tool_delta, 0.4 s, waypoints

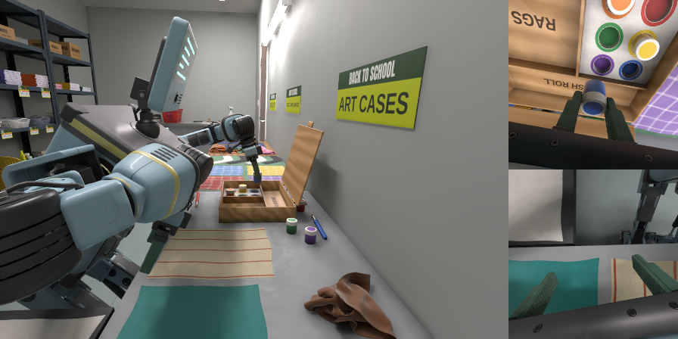R -219 308 513, -43 89 -13, -26 1 97, 110. L 19 276 1071, 30 95 1, -1 0 100, 34. Base. Camera 398, 0 23 97, 100 -2 0

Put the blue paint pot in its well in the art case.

R500500500 L514562510498500495497 B500500500
